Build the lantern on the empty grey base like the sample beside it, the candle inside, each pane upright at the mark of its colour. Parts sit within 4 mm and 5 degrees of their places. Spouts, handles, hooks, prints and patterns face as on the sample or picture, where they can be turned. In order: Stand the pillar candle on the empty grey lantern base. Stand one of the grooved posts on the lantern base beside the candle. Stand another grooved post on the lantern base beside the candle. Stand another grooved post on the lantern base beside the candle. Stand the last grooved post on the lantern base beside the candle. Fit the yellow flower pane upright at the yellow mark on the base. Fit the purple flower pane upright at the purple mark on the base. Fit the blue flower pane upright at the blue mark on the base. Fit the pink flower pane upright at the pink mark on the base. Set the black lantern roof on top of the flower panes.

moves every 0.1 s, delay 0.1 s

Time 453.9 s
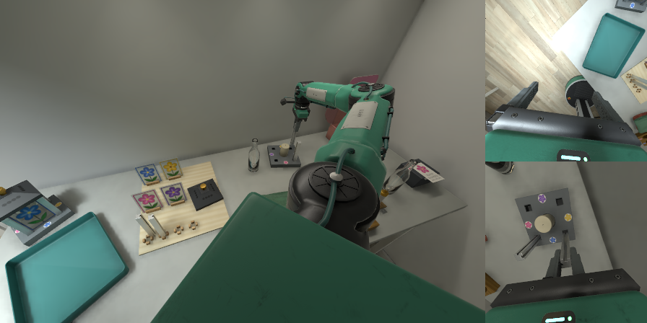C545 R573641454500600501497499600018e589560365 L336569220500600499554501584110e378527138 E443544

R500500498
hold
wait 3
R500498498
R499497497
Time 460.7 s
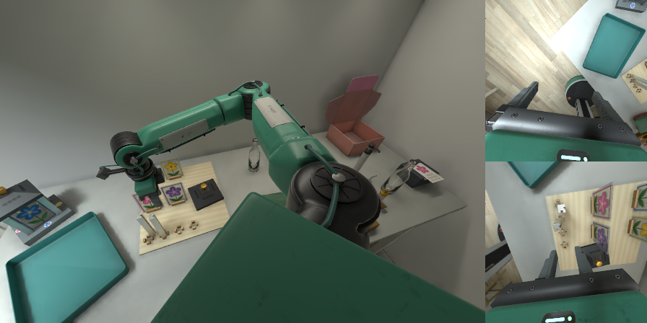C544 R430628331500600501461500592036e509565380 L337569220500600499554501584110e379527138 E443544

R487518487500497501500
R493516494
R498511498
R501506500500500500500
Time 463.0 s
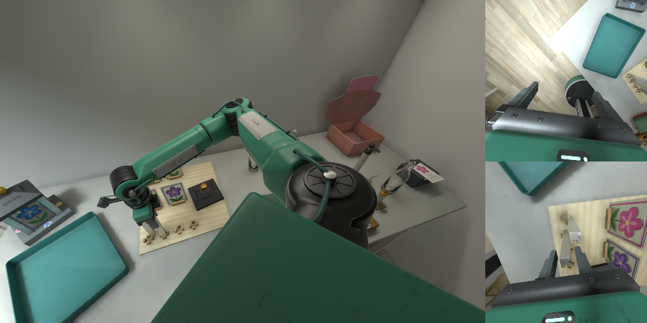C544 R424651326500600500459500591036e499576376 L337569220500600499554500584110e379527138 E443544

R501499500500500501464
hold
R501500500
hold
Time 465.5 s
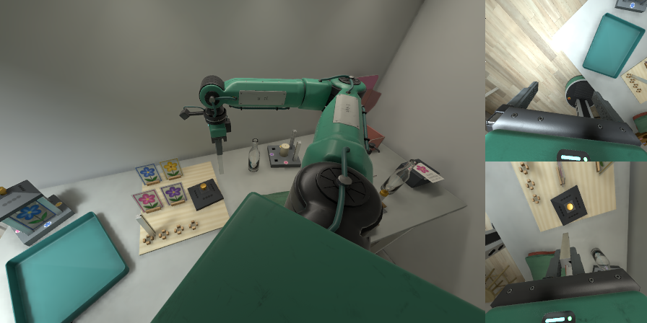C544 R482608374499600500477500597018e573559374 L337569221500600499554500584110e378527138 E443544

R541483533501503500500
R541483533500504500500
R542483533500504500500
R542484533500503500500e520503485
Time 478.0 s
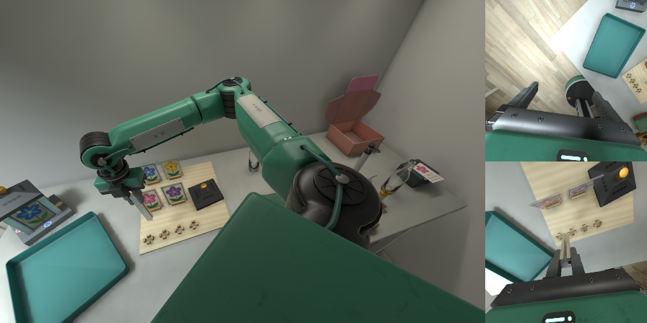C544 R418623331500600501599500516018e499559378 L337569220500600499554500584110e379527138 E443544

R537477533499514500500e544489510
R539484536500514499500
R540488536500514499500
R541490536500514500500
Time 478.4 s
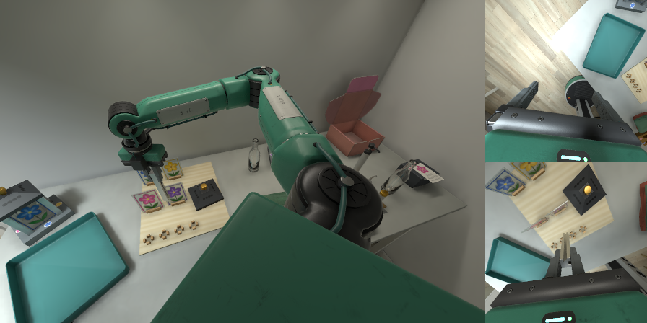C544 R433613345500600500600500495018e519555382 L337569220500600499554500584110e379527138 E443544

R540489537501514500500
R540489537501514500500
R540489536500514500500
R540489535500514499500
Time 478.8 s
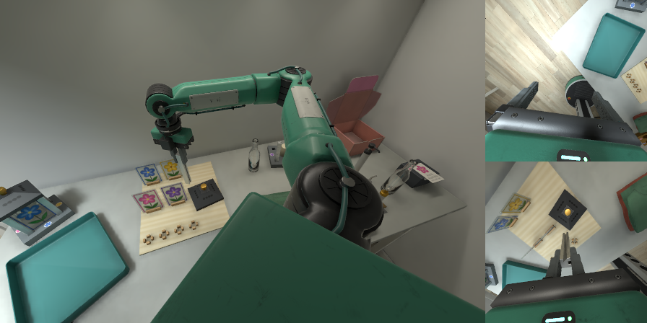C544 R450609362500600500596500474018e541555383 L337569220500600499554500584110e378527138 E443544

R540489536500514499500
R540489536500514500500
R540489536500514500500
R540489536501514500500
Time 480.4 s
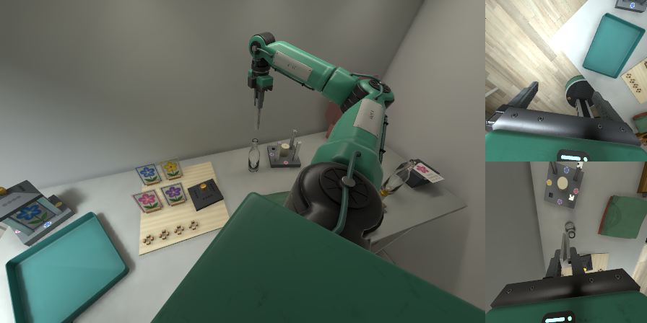C544 R520591426500600499543499410018e587559366 L336569221500600499554501584110e378527138 E443544

R539492536501514499500e495498504
R538501535500514499500e493498505
R536511533500514500500e493499505
R530526528501513500500e496500503
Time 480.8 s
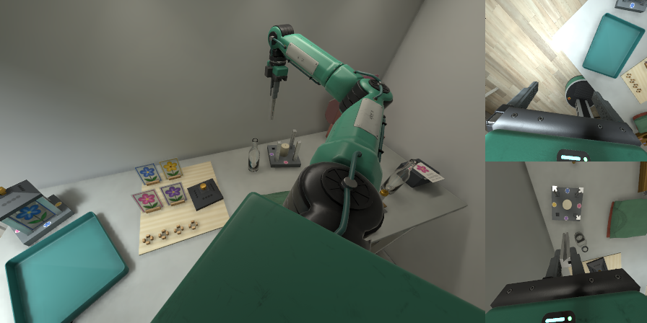C544 R537589442500600499522499402018e586559367 L336569221500600499554501584110e378527138 E443544

R522539520501513499500e497501502
R513547511501509499500e499502500
R506551505501505500500e500503500
R502553501
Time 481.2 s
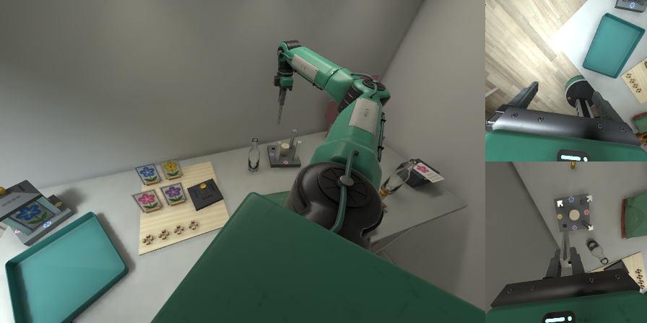C545 R547605452500600499504499400018e585559367 L336569221500600499554501584110e378527138 E443544

R501551498
R500547498
R500541498
R500534498
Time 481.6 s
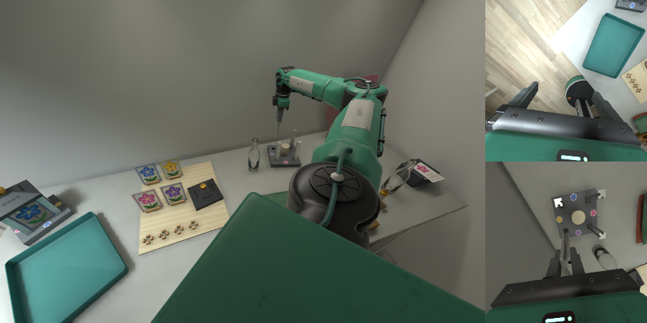C545 R548628453500600499502499400018e585560368 L336569221500600499554501584110e378527138 E443544

R500526498
R501518498
R501511498
R500504499
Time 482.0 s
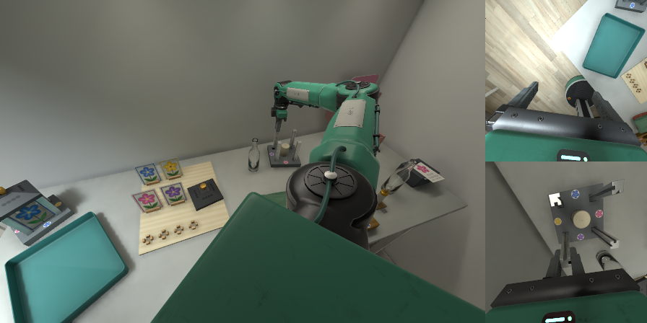C545 R548641453500600500502500400018e582561369 L336569220500600499554501584110e378527138 E443544

R500500498
hold
hold
R500498499
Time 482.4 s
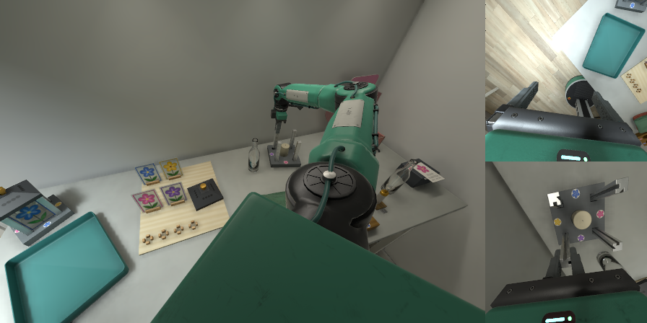C545 R548643453500600500503500400018e582561370 L336569220500600499554501584110e378527138 E443544

hold
R499499499
R497500500
R496500500
R498500499
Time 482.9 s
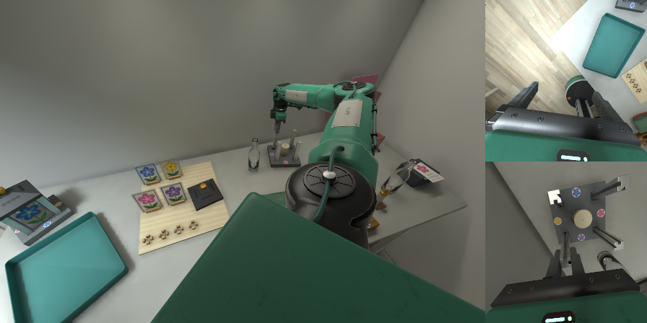C545 R547643453500600500503500400018e581561370 L336569221500600499554501584110e378527138 E443544

R500501499
R501503498
R501504498
R500505499
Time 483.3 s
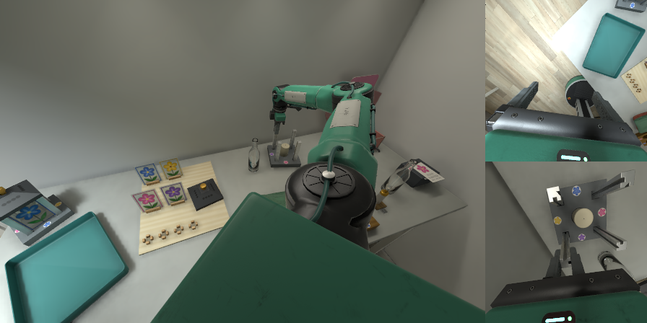C545 R547645453500600500503500400018e580562370 L336569221500600499554501584110e378527138 E443544

R500506499
R500508499
R500509499
R500508499
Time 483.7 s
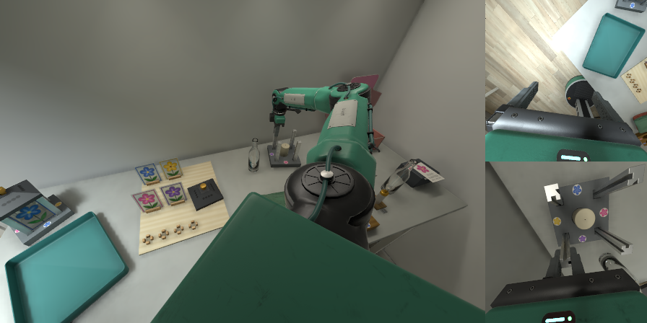C545 R547649453500600499503499400018e579562371 L336569221500600499554501584110e378527138 E443544

R501504499
hold
R501500499
hold
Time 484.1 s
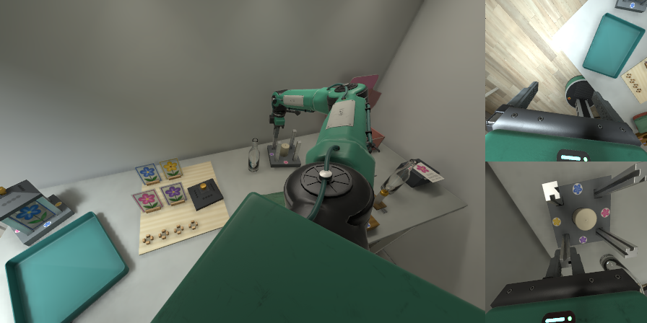C544 R547651453500600500503500400018e578563372 L336569221500600499554501584110e378527139 E443544

hold
R500501499500500500518
hold
hold
R501498499
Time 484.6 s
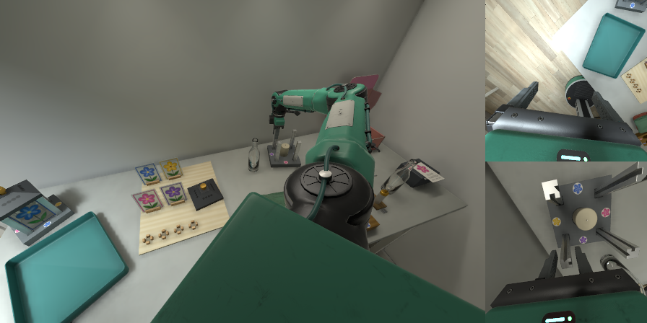C545 R547651453500600499503499400036e578563372 L336569221500600499554501584110e378527138 E443544

R501493498
R500485498
R500475499
R500466499
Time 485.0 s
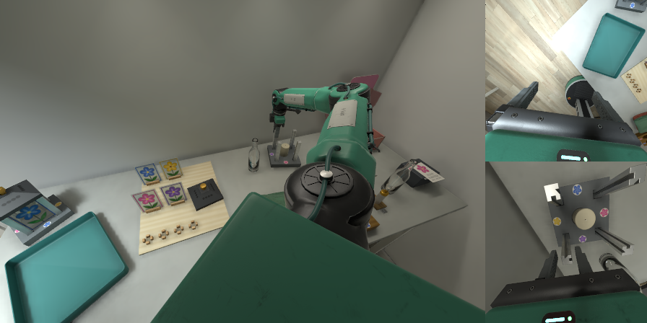C545 R547647453500600499503499400036e579562371 L336569220500600499554501584110e378527138 E443544

R497458497
R491451495500499500500
R481453492500498500500
R471460487500497500500
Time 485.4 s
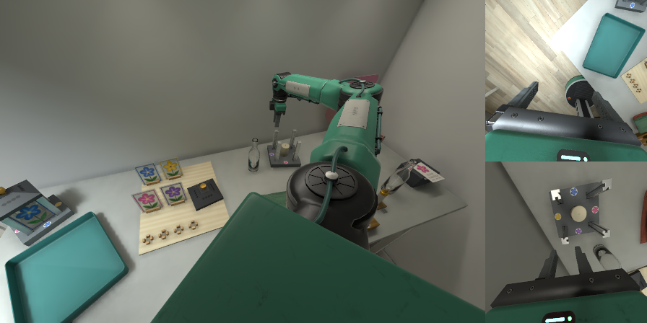C545 R544629452500600500504500400036e583560369 L336569221500600499554501584110e378527138 E443544

R461472483500497500500
R454484480500497500500
R451495479500497500500
R451502479500497500500
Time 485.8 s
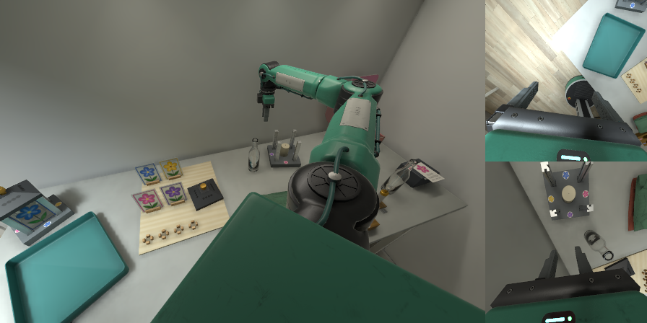C544 R526619445500600500508500400036e582560370 L336569221500600499554501584110e378527138 E443544

R451506479499497500500
R452507479499497500500
R451507478500496500500
R451506479e475501512
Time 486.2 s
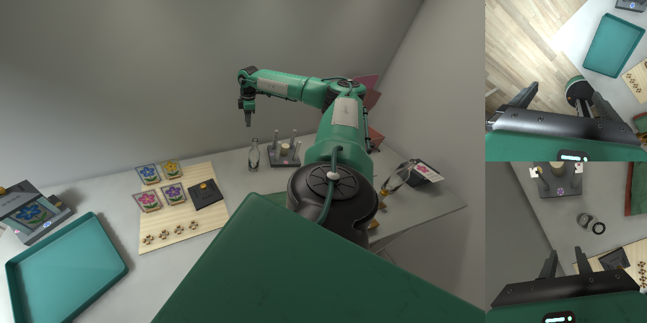C545 R505622436501600499513499401036e575561373 L336569221500600499554501584110e378527138 E443544

R450506479500497501500e471501512
R451506479500496501500e469501512
R452507479500497500500
R452506479500497500500
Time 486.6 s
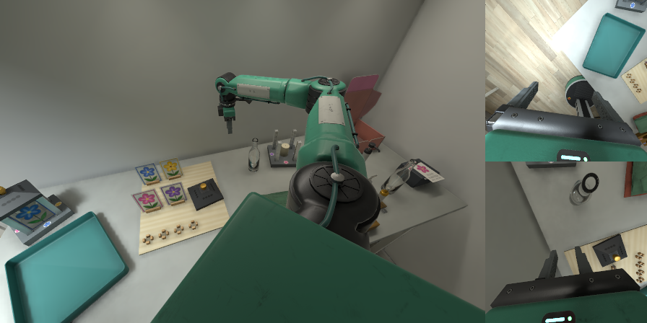C544 R483625428500600500518500402036e564561378 L337569220500600499554501584110e378527138 E443544

R451506479500497501500
R452506479500497501500
R452507479500497500500
R452507479500497500500
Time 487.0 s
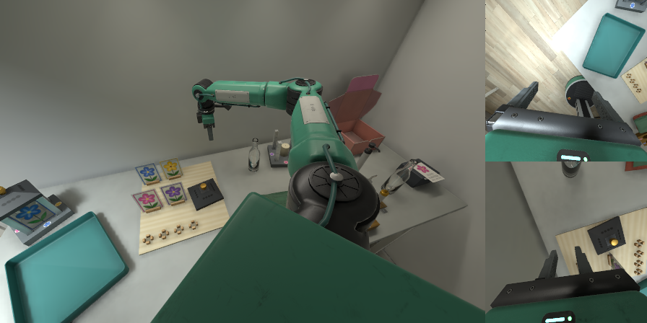C545 R461628419500600499522499403036e549563382 L337569220500600499554501584110e378527138 E443544

R451506479500497500500
R451506480500497500500
R452507480500497501500
R453508480500497501500e455505496
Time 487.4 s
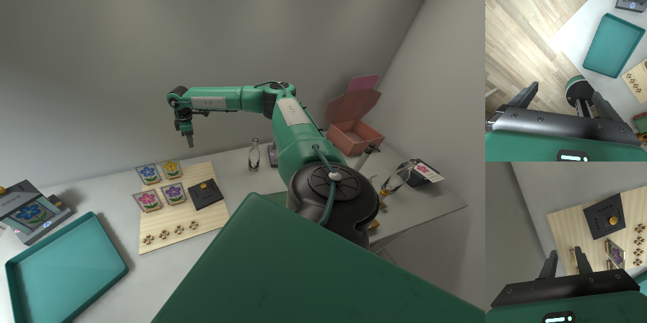C544 R439632410501600499527499404036e530566383 L337569220500600499554501584110e379527138 E443544

R456510481500497500500e455504494
R461511483501497500500
R469512486501497501500
R476513489500497501500
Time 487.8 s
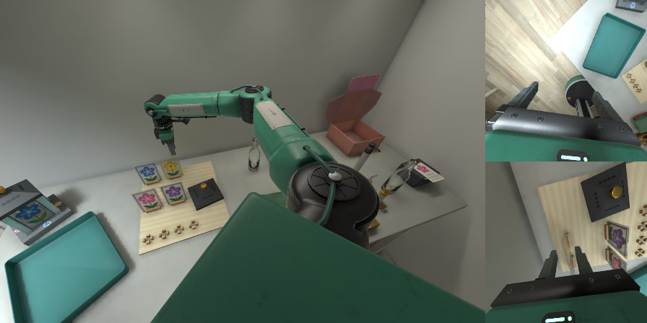C544 R421637402501600500531499405036e512568381 L337569220500600499554500584110e379527138 E443544

R485514493500497500500
R492512496
R498508498
hold
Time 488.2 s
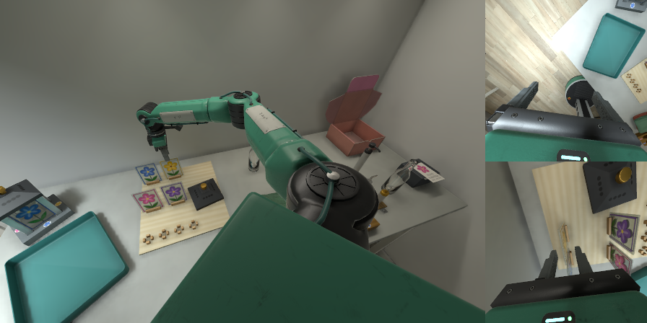C544 R414643400501600500534499406036e504571378 L337569220500600499554501584110e379527138 E443544

hold
hold
hold
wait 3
R500506501
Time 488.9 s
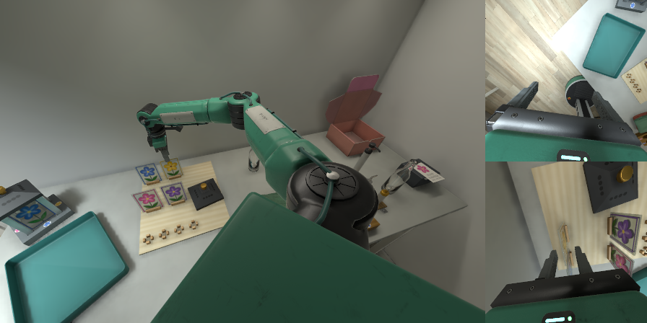C544 R414643400501600500534499406036e504572378 L337569220500600499554500584110e379527138 E443544

R499514502500499500500
R499522501
R500526500
R502521499
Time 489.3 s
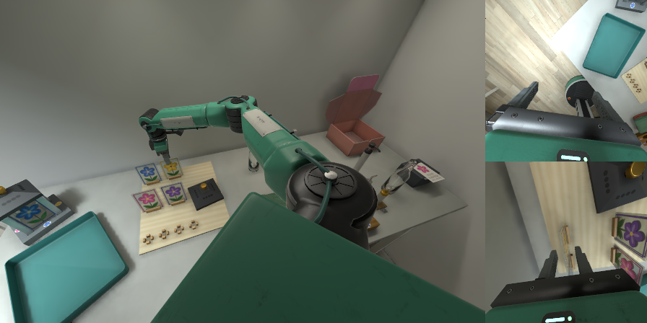C544 R414650401501600499535499406036e502574377 L337569220500600499554500584110e379527138 E443544

R501510500
R501503499
hold
hold
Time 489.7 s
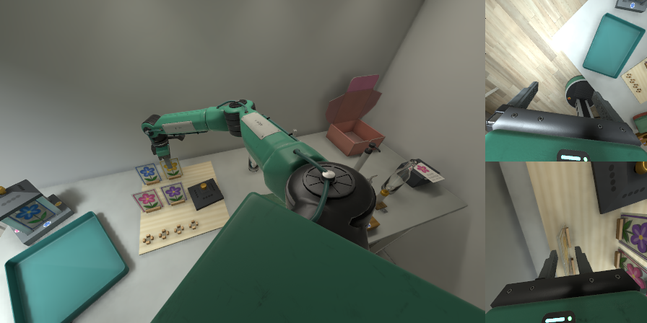C544 R414655400501600500535499406036e501577377 L337569220500600499554501584110e379527138 E443544

R501499500500500501464
hold
hold
hold
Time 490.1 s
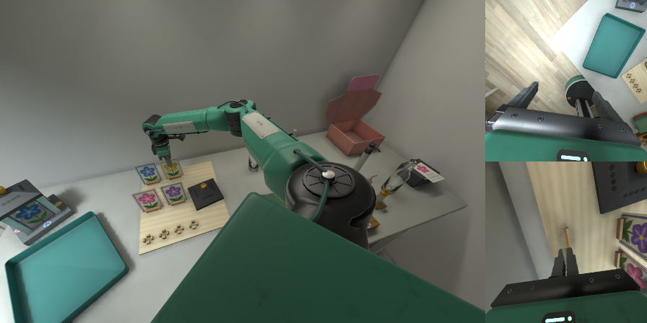C544 R414655401500600499535499406004e502577377 L337569220500600499554500584110e379527138 E443544

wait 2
R501491500
R501481500
R501470500
R501462499
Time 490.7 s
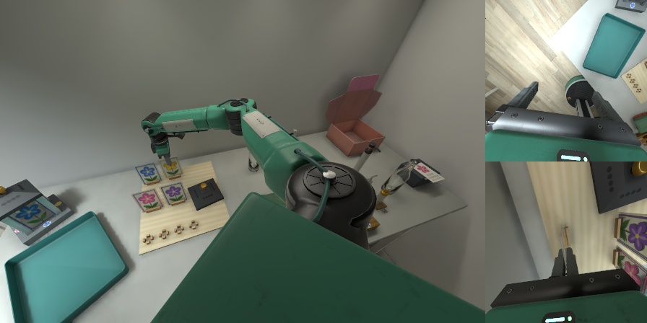C545 R414652400500600499535499406003e502576377 L337569220500600499554501584110e379527138 E443544

R502452500
R505448501500498500500
R511447501500489499500
R519450503500480499500e513476505
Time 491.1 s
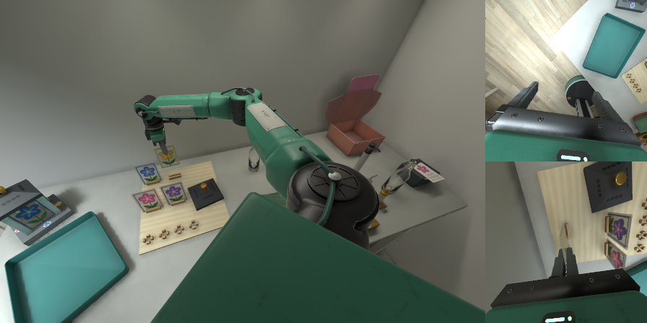C544 R415633401500600500536500407003e506568379 L337569220500600499554501584110e379527138 E443544

R528455506500476500500
R537462508500475500500
R544472510499475500500
R548479511499476500500
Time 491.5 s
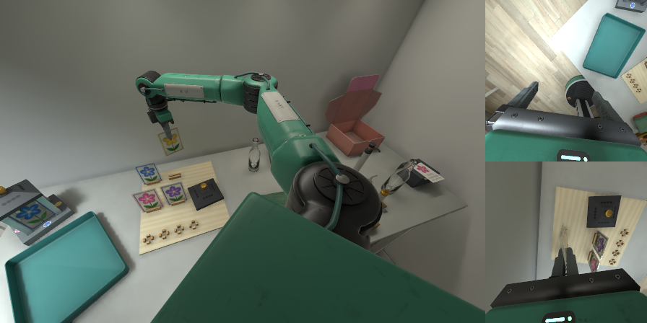C544 R426613403500600500565500424003e517559382 L337569220500600499554500584110e379527138 E443544

R551485513500476500500
R551489513500475500500
R551492513500475500500
R551492514500476500500
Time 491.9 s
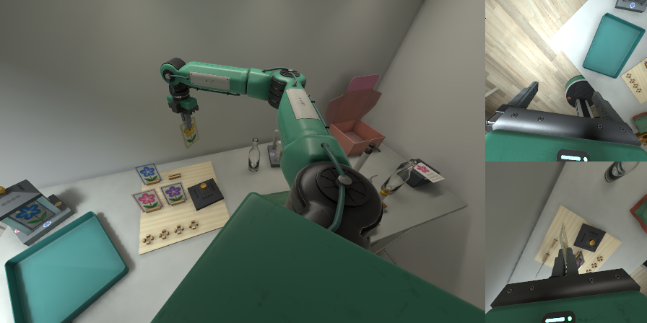C545 R447607409500600500589500453003e537557383 L337569220500600499554501584110e379527138 E443544

R551491515500476500500
R551491515500475500500
R551491515500475499500
R551491516500476499500
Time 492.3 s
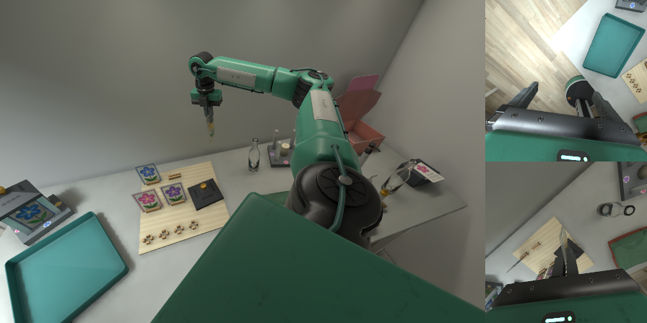C545 R469604416500600500599500489003e556558380 L337569220500600499554501584110e378527138 E443544

R550491516500476500500
R551491517501475500500
R550491517501475500500
R550491517500475500500
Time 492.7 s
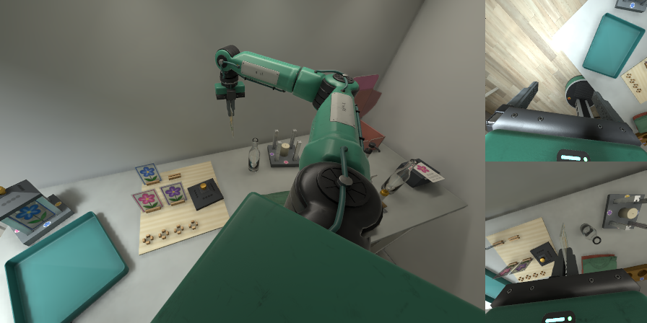C545 R491600423501600500597499526003e571558375 L337569220500600499554501584110e378527138 E443544

R550491518500475500500
R549491519500475500500
R549491519500475500500
R549491519501475500500
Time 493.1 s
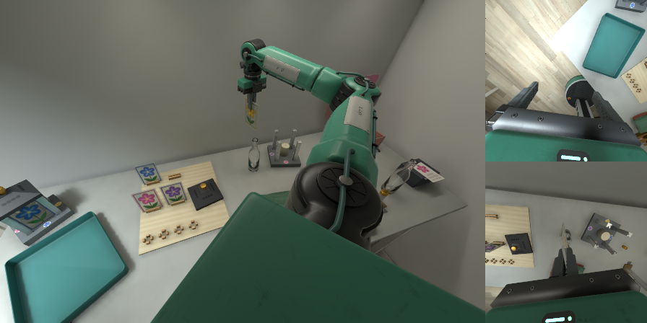C544 R513597432500600500580500560003e581558370 L336569221500600499554501584110e378527138 E443544

R549491520501475500500
R548492520500475499500
R548494521500475499500
R547499521501476500500
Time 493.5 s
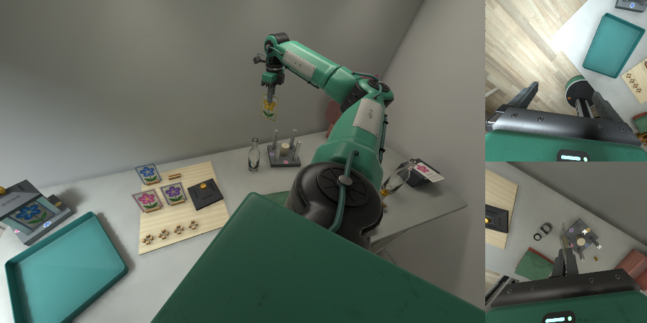C544 R535594441500600500552500585003e587559367 L336569221500600499554501584110e378527138 E443544

R545509520501476500500
R540519517500475499500
R529528513500476500500
R518532508501479500500
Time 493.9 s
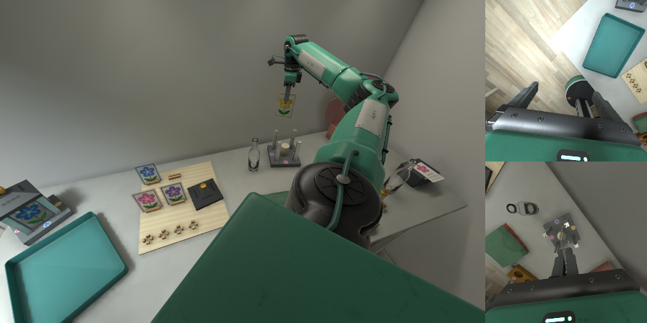C544 R554598451500600500518500598003e589558365 L336569221500600499554501584110e378527138 E443544

R509530503501487500500e501504499 Le499499502
R504525499
R501517499
R501512498
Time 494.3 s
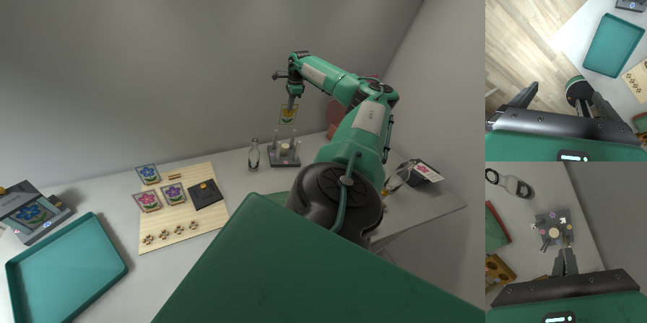C545 R559612453500600500497500600003e590560364 L336569220500600499554501584110e378527138 E443544

hold
R500500498
hold
hold
hold
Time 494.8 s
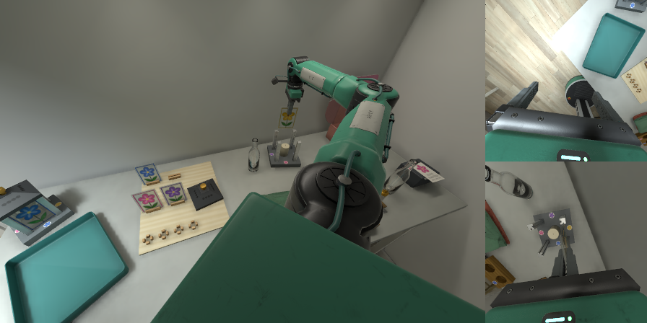C545 R559616453500600500498500600003e590560365 L336569221500600499554501584110e378527138 E443544

hold
R499498498
R499497497
R499497498
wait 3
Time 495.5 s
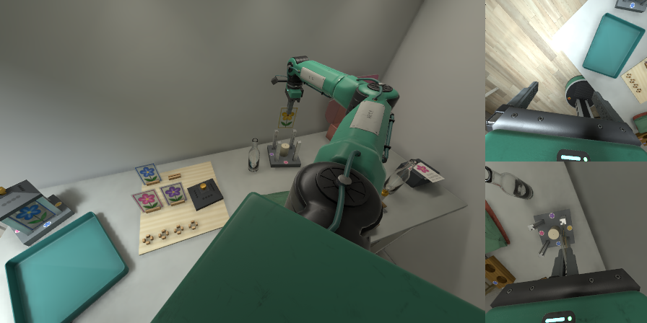C545 R559616453500600500498500600003e590560365 L336569221500600499554501584110e378527138 E443544

R502500498
R504502497
R503503497
R501503498
R500504498
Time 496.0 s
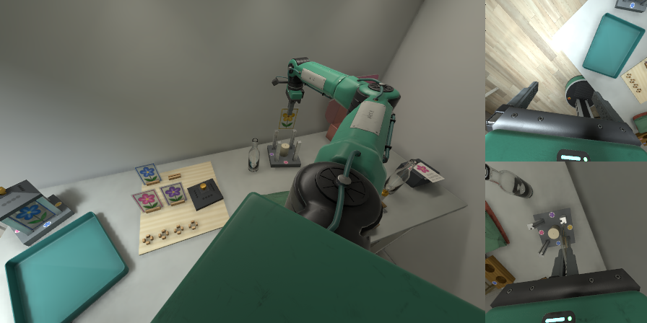C545 R560617453500600500498500600003e590560364 L336569221500600499554501584110e378527138 E443544

R500504498
R501504499
R501505499
hold
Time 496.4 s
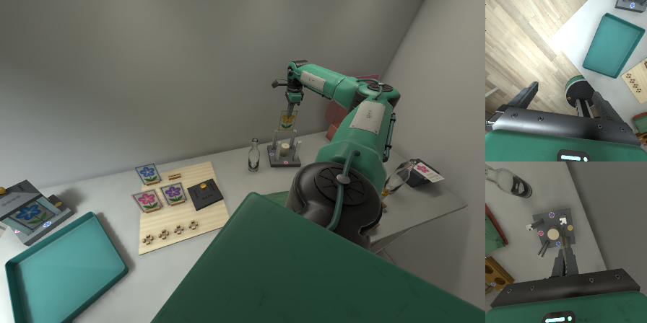C545 R560620453500600500498500600003e590560364 L336569221500600499554501584110e378527138 E443544

hold
R500498498
hold
R500499498
R500506498
